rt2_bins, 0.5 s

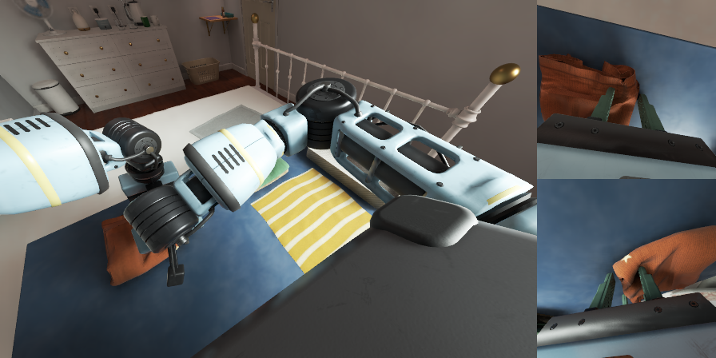R 481 53 822, 45 16 -88, -7 99 14, 42. L 587 63 817, 4 15 -99, 10 -99 -14, 42. Base. Head -31 49. Camera 204 -41 1232, 56 -34 -75, -52 -85 0

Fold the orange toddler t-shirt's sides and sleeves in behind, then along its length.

0 128 130 127 130 128 127 178 128 131 128 131 129 128 170 128 128 128 128 128
